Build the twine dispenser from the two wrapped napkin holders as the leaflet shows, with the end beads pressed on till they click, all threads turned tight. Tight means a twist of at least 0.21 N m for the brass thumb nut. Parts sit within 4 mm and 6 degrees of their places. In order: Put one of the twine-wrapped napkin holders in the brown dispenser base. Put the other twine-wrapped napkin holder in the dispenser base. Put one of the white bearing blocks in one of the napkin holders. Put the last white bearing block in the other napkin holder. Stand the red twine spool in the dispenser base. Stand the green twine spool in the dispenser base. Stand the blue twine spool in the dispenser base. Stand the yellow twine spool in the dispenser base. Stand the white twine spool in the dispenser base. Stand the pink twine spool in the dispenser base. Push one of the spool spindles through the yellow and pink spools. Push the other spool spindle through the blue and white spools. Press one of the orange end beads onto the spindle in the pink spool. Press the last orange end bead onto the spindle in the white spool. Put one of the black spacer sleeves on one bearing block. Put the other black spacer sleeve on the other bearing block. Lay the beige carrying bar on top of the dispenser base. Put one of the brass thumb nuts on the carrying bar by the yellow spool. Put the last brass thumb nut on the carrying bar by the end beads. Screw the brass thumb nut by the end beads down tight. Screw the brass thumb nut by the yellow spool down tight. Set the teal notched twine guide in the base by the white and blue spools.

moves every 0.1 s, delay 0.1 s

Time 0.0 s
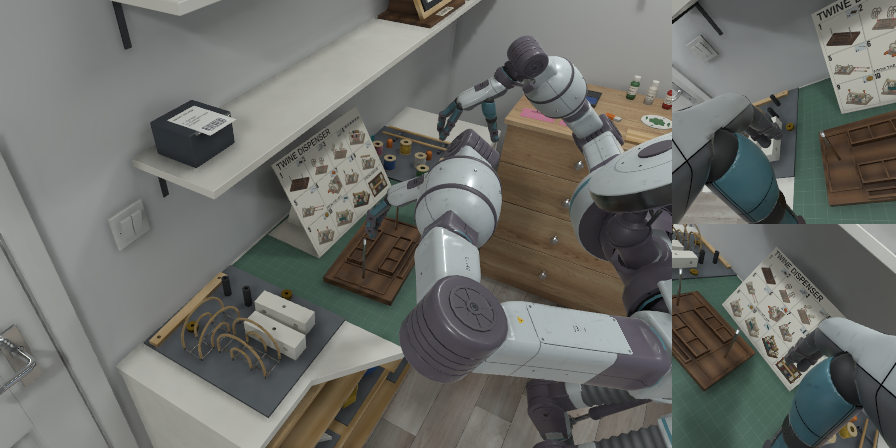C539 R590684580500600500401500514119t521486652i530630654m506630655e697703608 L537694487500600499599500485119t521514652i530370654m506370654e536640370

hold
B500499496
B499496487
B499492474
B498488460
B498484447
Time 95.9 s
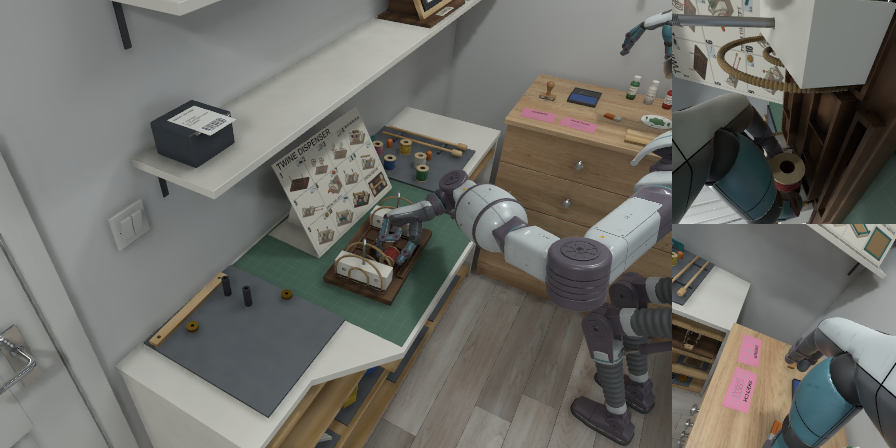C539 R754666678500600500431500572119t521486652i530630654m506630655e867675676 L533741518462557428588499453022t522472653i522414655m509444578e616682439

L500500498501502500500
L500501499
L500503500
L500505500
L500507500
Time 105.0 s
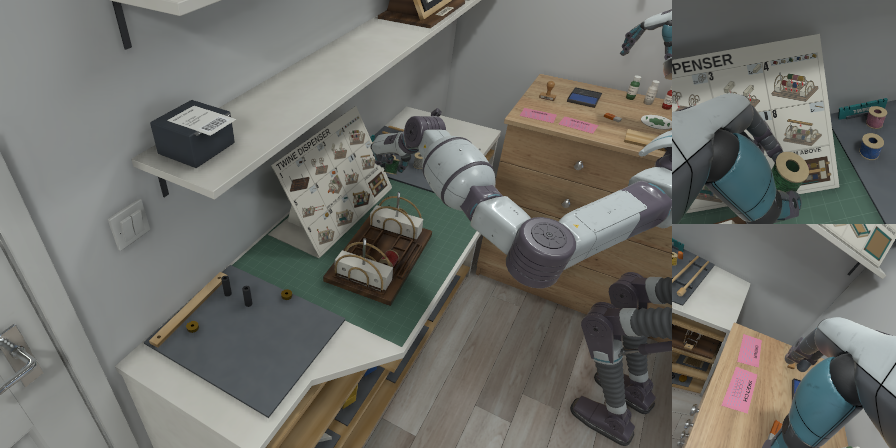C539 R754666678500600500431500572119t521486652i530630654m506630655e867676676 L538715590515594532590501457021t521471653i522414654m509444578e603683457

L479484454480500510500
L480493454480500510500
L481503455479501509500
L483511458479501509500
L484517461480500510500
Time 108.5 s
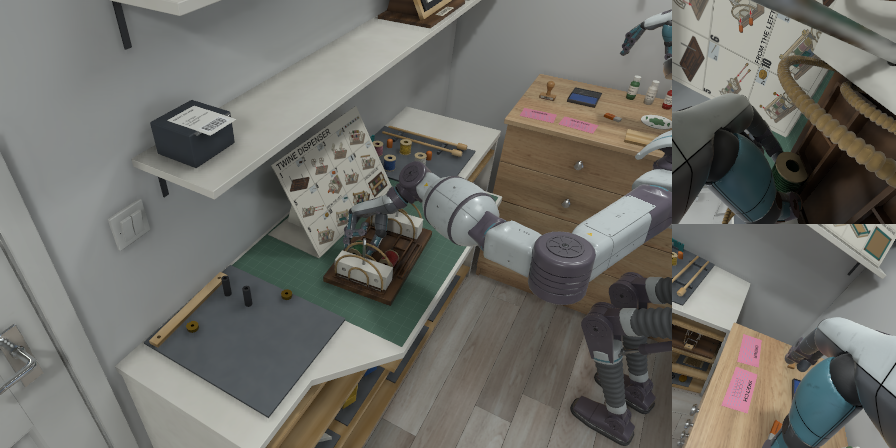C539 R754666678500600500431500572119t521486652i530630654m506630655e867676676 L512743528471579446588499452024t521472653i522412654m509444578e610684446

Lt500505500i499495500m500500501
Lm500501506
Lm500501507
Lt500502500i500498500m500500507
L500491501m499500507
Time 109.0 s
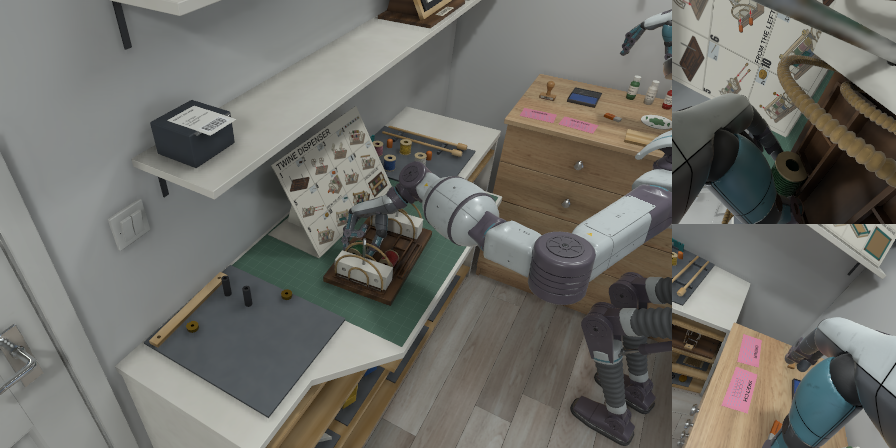C539 R754666678500600500431500572119t521486652i530630654m506630655e867676676 L512743528471579446588499452031t521477653i522407654m509445585e610684446

L501474502m499501506
L505461511t500503500i500497500m500501505
L510459524499499501500t500505500i500496500m500500502
L515464536498498501500m500500501e483498523
L517467543497498501500e479496531
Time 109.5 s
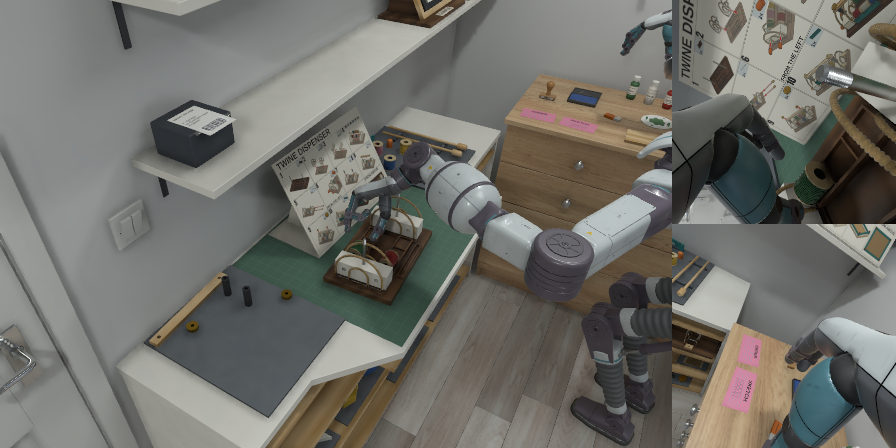C539 R754666678500600500431500572119t521486652i530630654m506630655e867676676 L515729534471579446588500452036t521481653i522403655m508446592e609684448

L518467545497498501500e478497536
L519470546497498501500e478499538
L519473546497498501500
L520477547
L521482548498499501500
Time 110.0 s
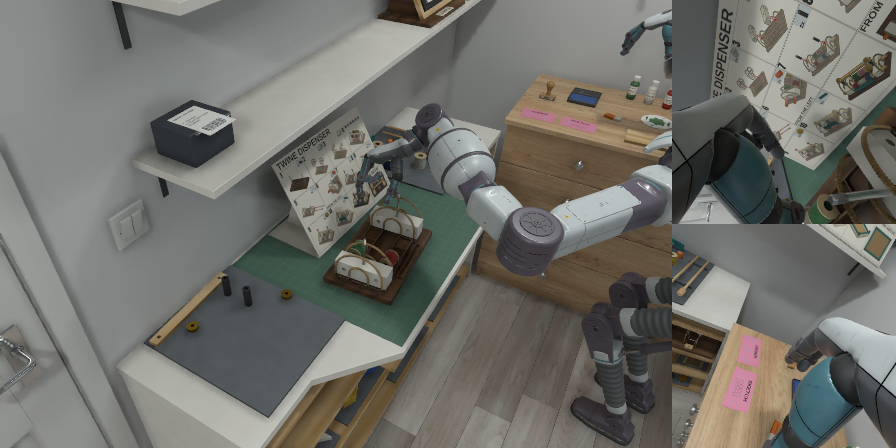C539 R754666678500600500431500572119t521486652i530630654m506630655e867675676 L524714556471576442589500455038t521482653i522402654m508446592e599683464

L522487548498499501500
L524493548498499500500e484497546
L524497549498499500500e486497545
L525501550e487499549
L525506551499499501500e489502551
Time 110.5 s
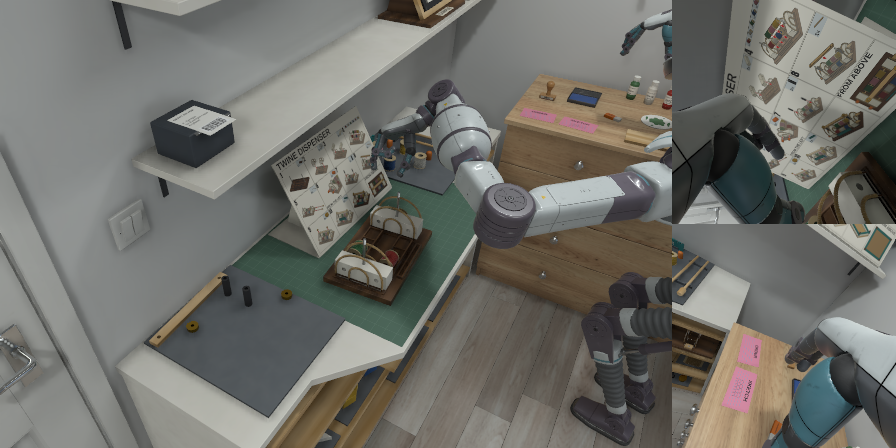C539 R754666678500600500431500572119t521486652i530630654m506630655e867676676 L536709580471574440590499456038t521482653i522402654m508446592e591682486

L523510552499499501500e491503552
L520513553499499500500e493505553
L517516552498499500500e495506554
L513517551e498506552
L509518551e501507551
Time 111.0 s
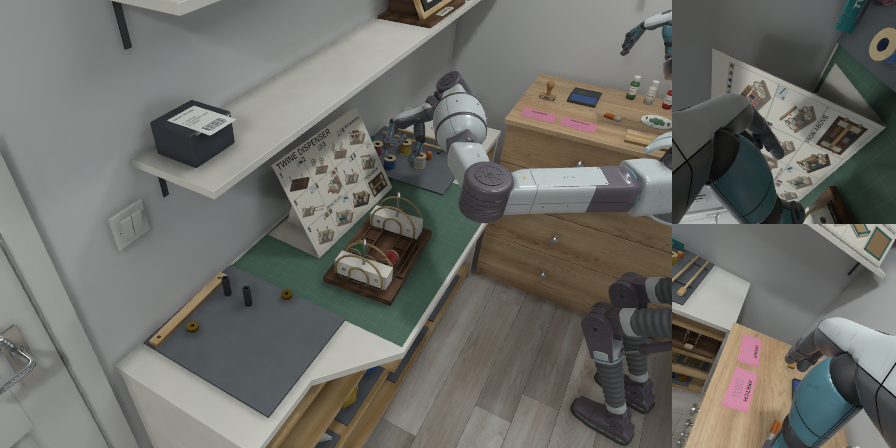C539 R754666678500600500431500572119t521486652i530630654m506630655e867676676 L546714606472572437591499458038t521482653i522402654m508446592e587684512

L506520550500500501500e503509550
L504524550499500501500e505510551
L501525550499500501500e507510550
L498526551e509509551
L497527551500500501500e512511551
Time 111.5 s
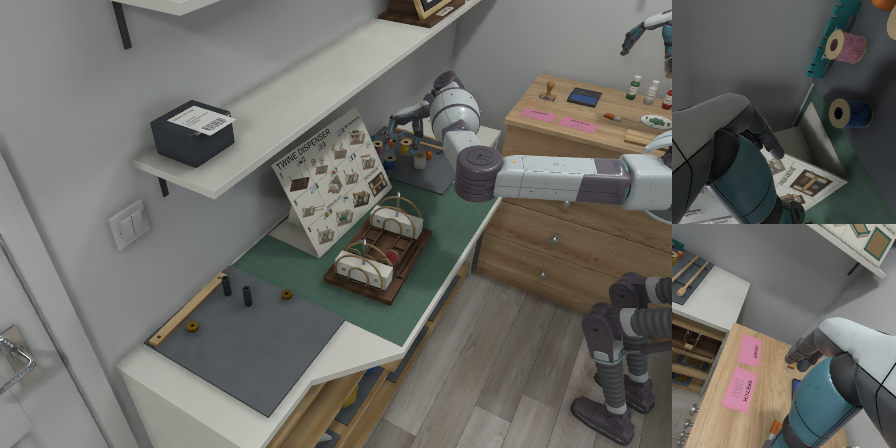C539 R754666678500600500431500572119t521486652i530630654m506630655e867675676 L548725631472571436591499459038t521482653i522402654m508446592e588688538

L496527551500500501500e514509552
L496527552500500501500
L497521541
L499511522500501501500
hold
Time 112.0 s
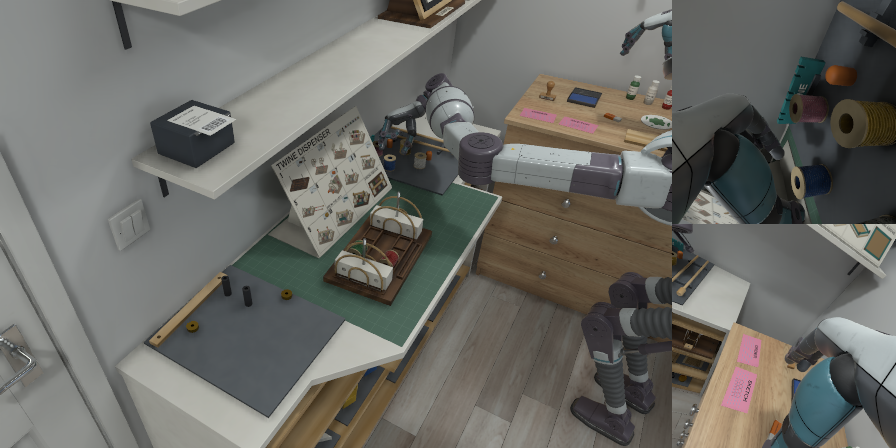C539 R754666678500600500431500572119t521486652i530630654m506630655e867676676 L547737655472570434592499460038t521483653i522402655m508446592e596693564

hold
hold
L496515493
L493528487
L492532484
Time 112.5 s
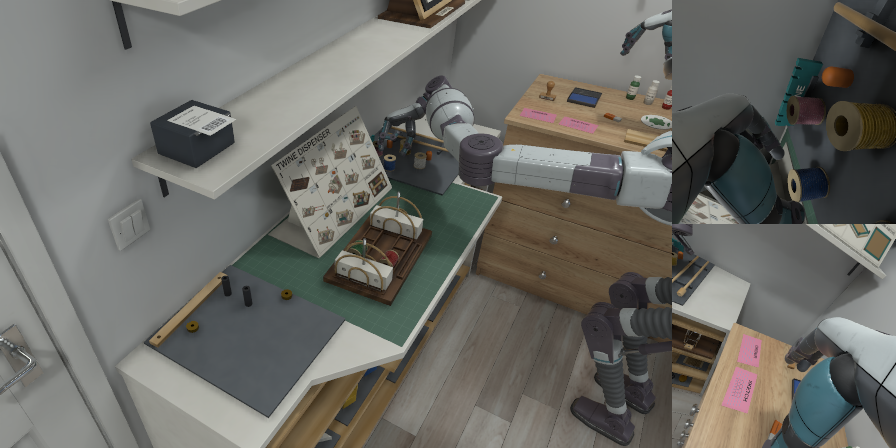C539 R754666678500600500431500572119t521486652i530630654m506630655e867676676 L546740653471570435591500460038t521483653i522402655m508446592e596694564

L495521489
L498511494
L500504498
hold
Lt501497500i500502500
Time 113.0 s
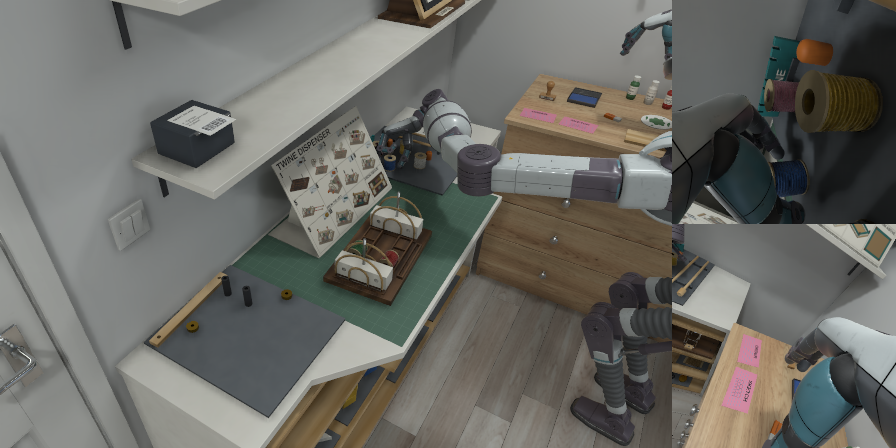C539 R754666678500600500431500572119t521486652i530630654m506630655e867676676 L545748649471570435591500460038t521483653i522402655m508446592e595699559

Lt500494500i500505500
Lt500491500i500508500
Lt500490500i501510500
Lt500490500i501510500
Lt500500501i500502500
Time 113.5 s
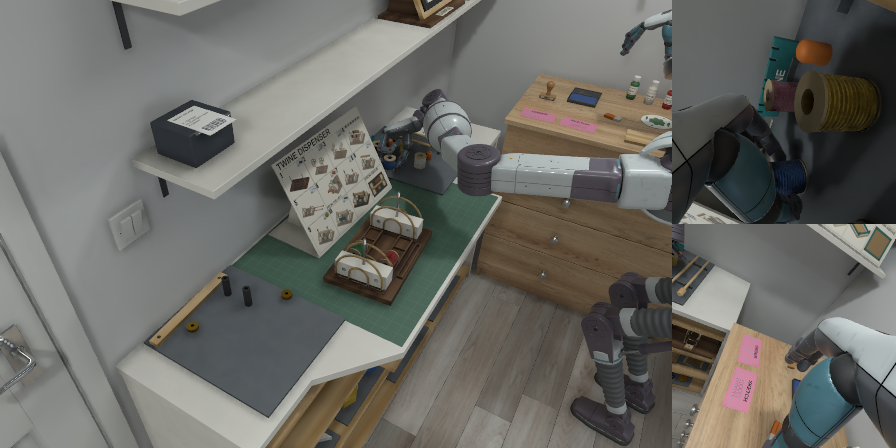C539 R754666678500600500431500572119t521486652i530630654m506630655e867676676 L545748649471570435591500460023t521472653i522412655m508446592e595699559

Lt500498499i500504499m500500498
Lt501494498i501508498m500501496
Li501507499
Lt501491499i501508499m500500496
Lm500500496
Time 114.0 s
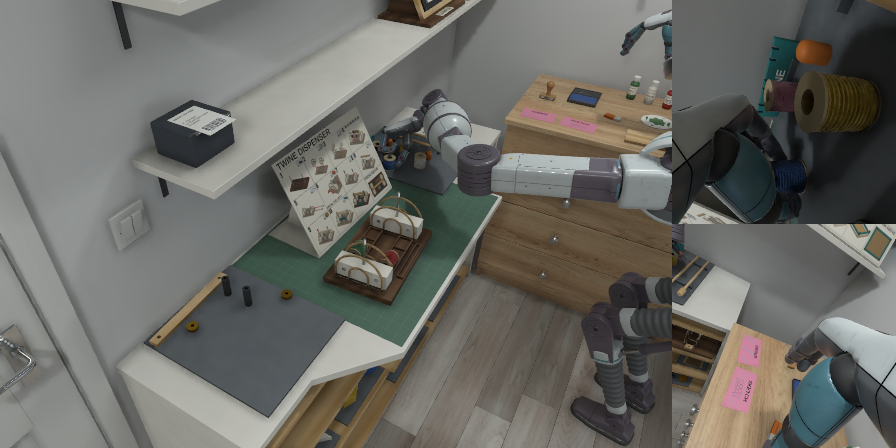C539 R754666678500600500431500572119t521486652i530630654m506630655e867676676 L544748649471570435591500460021t522471652i523414654m508447589e595699559

Lm500500496
Lm500500496
hold
L500494500i501509498m500500496
L500483499e498489498
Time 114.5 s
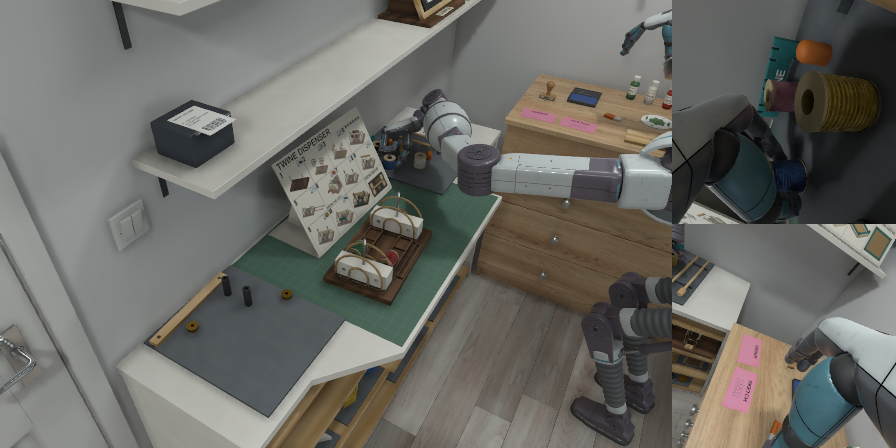C539 R754666678500600500431500572119t521486652i530630654m506630655e867676676 L545748649471570435591500460020t522471653i522414655m509446583e595699559

L502471490503500499500m500499497e493484485
L505462476509500496500e486484463
L507458463513500494500e483487445
L508455457515500492500e484488437
L509455455515500492500
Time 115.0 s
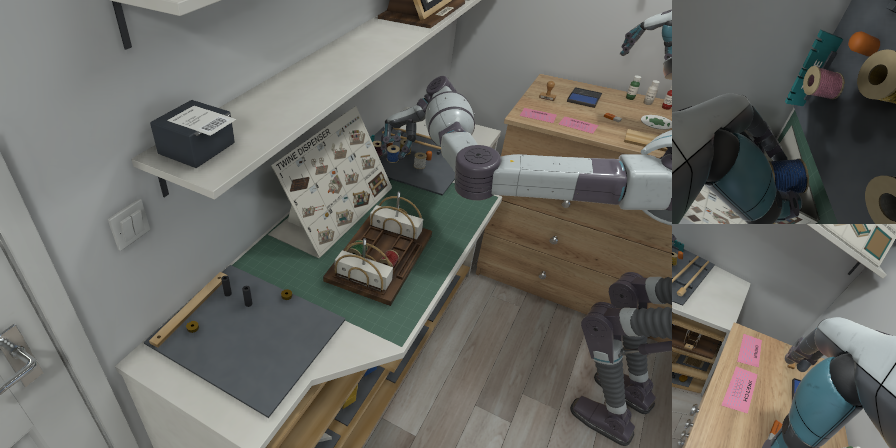C539 R754666678500600500431500572119t521486652i530630654m506630655e867676676 L547732639475579444591500459021t522471653i522414654m509445579e591693547

L509456455515500492500
L508457454515500492500
L506458453515500491500e499491437
L504460451515500491500e502490436
L502461450516500491500e505490437
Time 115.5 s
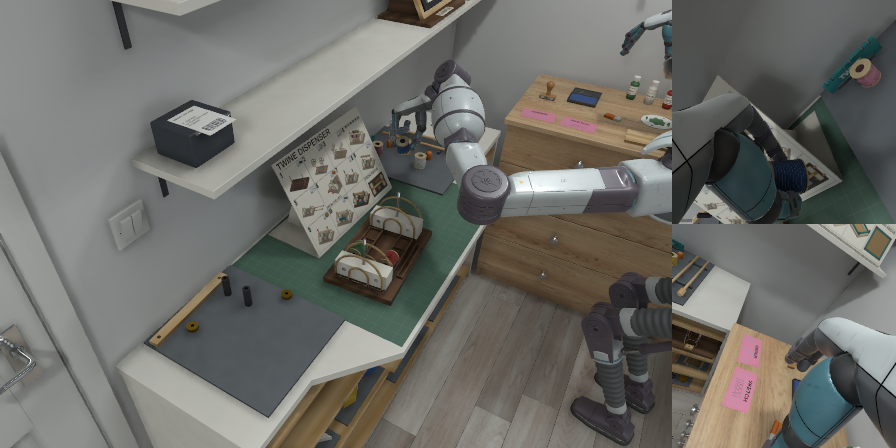C539 R754666678500600500431500572119t521486652i530630654m506630655e867676676 L551712618485593468591499458021t522471653i522414654m509445579e587689515

L500463449516500491500e509494434
L498464449517500491500e513493434
L497466448518500491500
L496468447518500490500
L494468446518501490500
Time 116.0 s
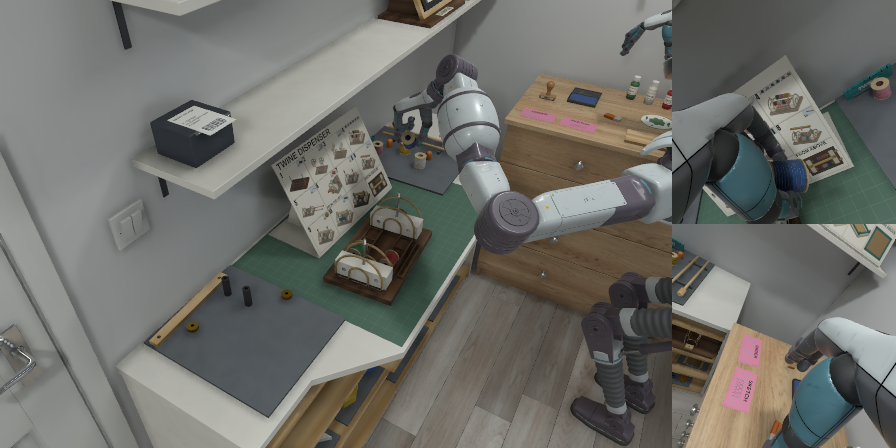C539 R754666678500600500431500572119t521486652i530630654m506630655e867676676 L551695594499600496590499457021t522471653i522414654m509445579e592685483

L492469445518501490500
L492470444518501491500
L492470444518500491500
L492471445518500491500
L492473446519500491500
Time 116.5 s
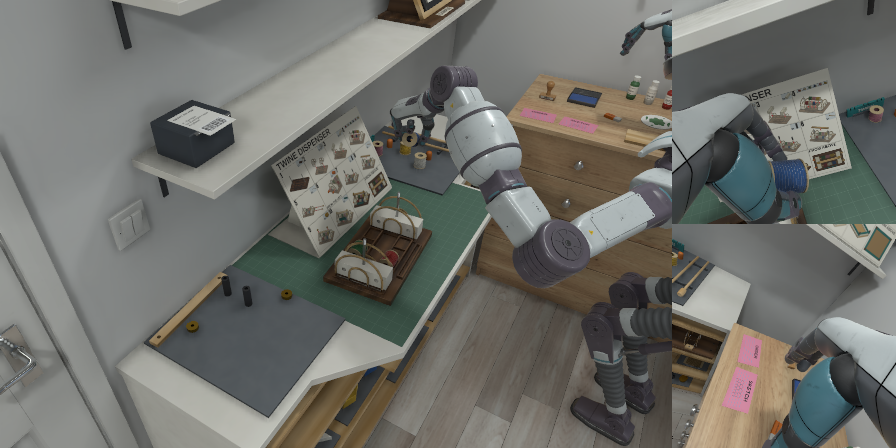C539 R754666678500600500431500572119t521486652i530630654m506630655e867676676 L549679569514596525589498455021t522471653i522414654m509445579e606681452

L492479449519501491500
L492486453518501491500
L493496459517501491500e534493466
L494504464516501492500
L494513470513500493500
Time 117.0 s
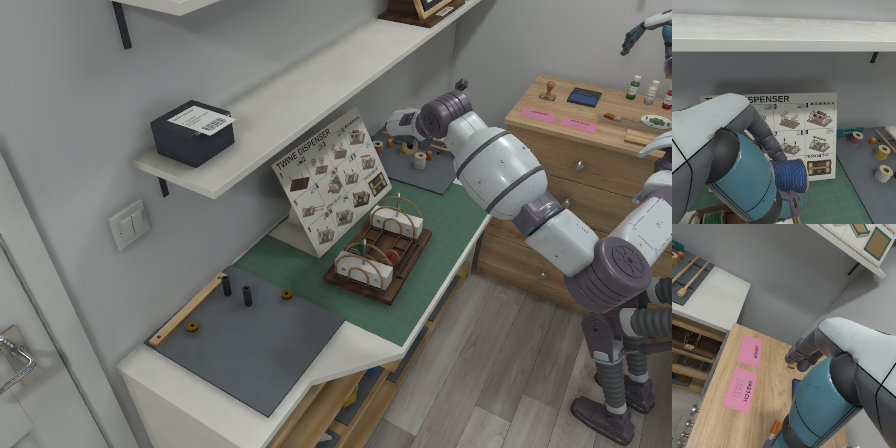C539 R754666678500600500431500572119t521486652i530630654m506630655e867676676 L546672547528581552588499453021t522471653i522414654m509445579e624675431

L495522476508500496500
L497530483
L498538488501500499500
L498546493501499499500
L498553496
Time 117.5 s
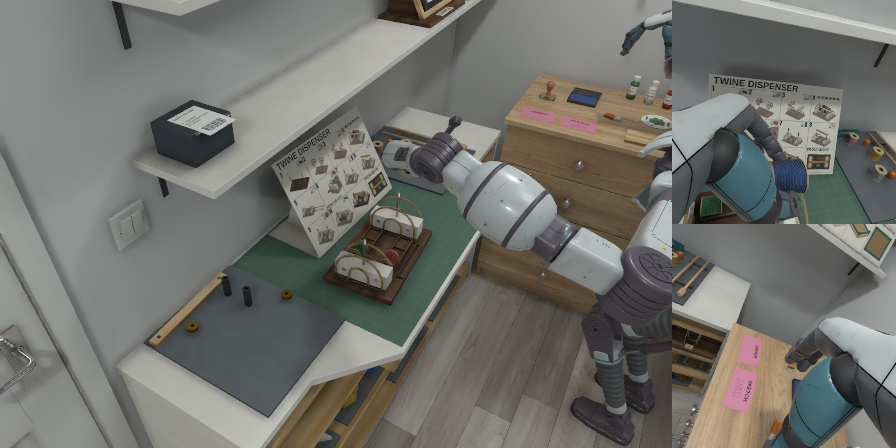C539 R754666678500600500431500572119t521486652i530630654m506630655e867676676 L544685537533574559588499453021t522471653i522414654m509445579e635673422

L499558499501500499500
L500560500501500499500
L499560501502500499500e501506499
L499560500e499509500
L499559500
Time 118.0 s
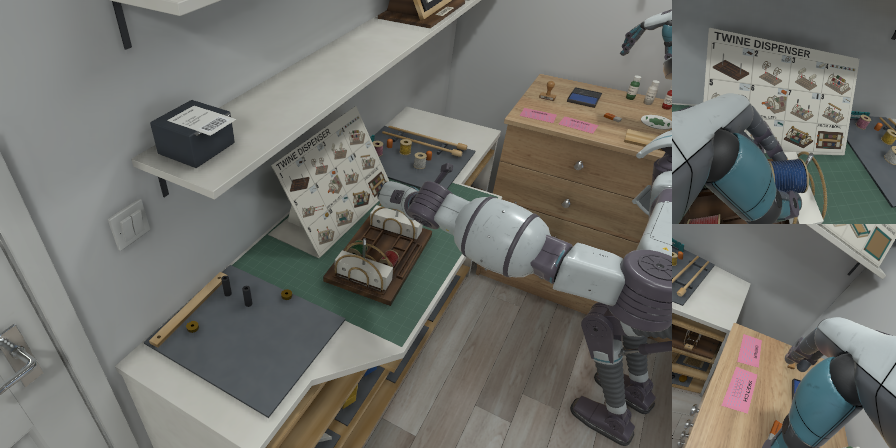C539 R754666678500600500431500572119t521486652i530630654m506630655e867676676 L544714537534571561588499453021t522471653i522414654m509445579e638673419

L500556500501500500500
L500550501
L500540500
L500526500
L500512500
